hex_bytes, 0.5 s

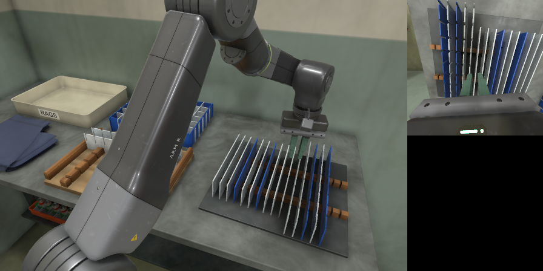R 259 477 610, -1 100 -1, -98 -1 22, 12. Base. Camera 630, 0 56 83, 100 0 0

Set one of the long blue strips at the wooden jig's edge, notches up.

82B32A80F8067FAA1CE20800800800
